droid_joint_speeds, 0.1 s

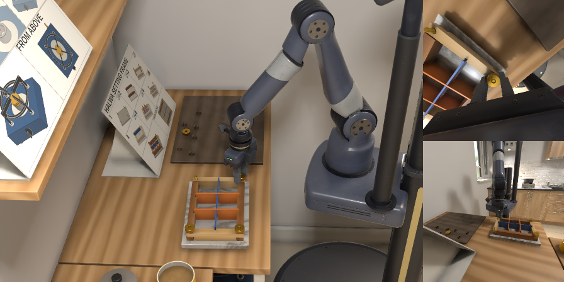R joints -30 29 110 0 41 46, 360 177 914, 1 0 -100, -27 -96 0, 28. Torso joints 521. Base. Camera -83 1519 2138, 29 -74 -61, -94 -34 -4

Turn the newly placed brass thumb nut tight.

[-0.02, 0.00, 0.00, 0.01, 0.02, 2.30, 1.00, 0.000, 0.000, 0.000, 0.00]
